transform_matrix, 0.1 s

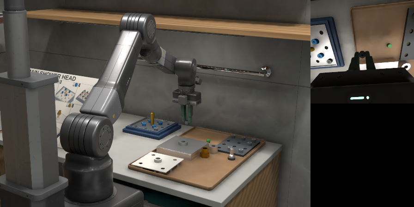R 733 46 87, 7 0 -100, 1 -100 0, 16. Base. Camera -892 -849 677, 81 52 -27, 55 -84 1
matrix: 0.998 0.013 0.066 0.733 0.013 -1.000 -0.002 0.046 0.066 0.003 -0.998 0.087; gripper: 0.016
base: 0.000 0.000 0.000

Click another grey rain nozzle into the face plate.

matrix: 0.998 0.014 0.066 0.720 0.014 -1.000 0.001 0.101 0.066 0.000 -0.998 0.088; gripper: 0.000
